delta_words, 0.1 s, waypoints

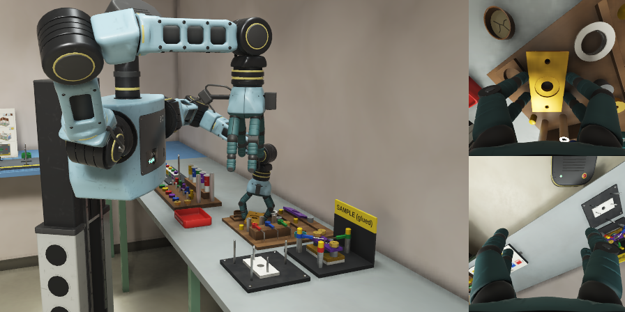R 24 185 893, 0 100 0, 16 0 99, 112, tips 19 -66 131, 19 66 131, -19 66 131, -19 -66 131. L 74 537 1599, -13 99 2, 98 14 -17, 53, tips 19 35 131, 19 -34 131, -19 -34 131, -19 35 131. Base. Camera 566, 0 20 98, 100 -1 0

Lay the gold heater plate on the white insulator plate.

R right 0 tipaway 0 L down 1 tipaway 0 close 17t500489498i500516497m500516497r500484497 B500500500
